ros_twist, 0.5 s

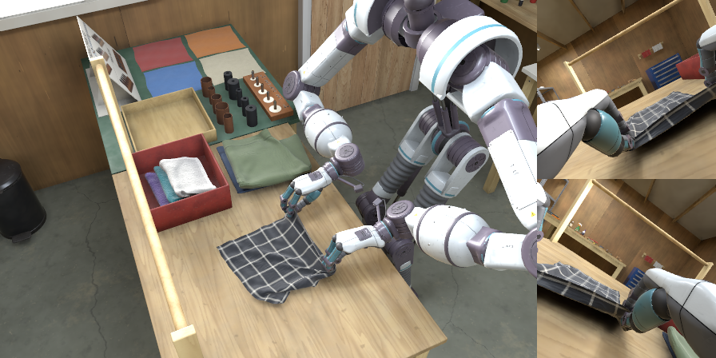R 490 55 53, 54 2 -84, 84 4 54, 0, tips 20 51 154, 30 64 155, 5 63 154. L 462 282 52, 54 -6 -84, -84 -11 -53, 0, tips 23 -47 154, 26 -64 155, 5 -58 153. Base. Camera 868 1005 1221, -22 -67 -71, -94 35 -4

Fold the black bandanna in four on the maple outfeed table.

right_twist: {linear: {x: -0.020, y: -0.002, z: -0.013}, angular: {x: 0.00, y: -0.02, z: 0.00}}
right_gripper: {position: 0.000}
right_thumb: {thumb_x: 0.000, thumb_y: 0.000, thumb_z: 0.000}
right_index: {index_x: 0.000, index_y: 0.000, index_z: 0.000}
right_middle: {middle_x: 0.000, middle_y: 0.000, middle_z: 0.000}
left_twist: {linear: {x: -0.024, y: -0.001, z: -0.013}, angular: {x: 0.01, y: -0.01, z: 0.05}}
left_gripper: {position: 0.000}
left_thumb: {thumb_x: 0.000, thumb_y: 0.000, thumb_z: 0.000}
left_index: {index_x: 0.000, index_y: 0.000, index_z: 0.000}
left_middle: {middle_x: 0.000, middle_y: 0.000, middle_z: 0.000}
cmd_vel: {linear: {x: 0.000, y: 0.000}, angular: {z: 0.000}}
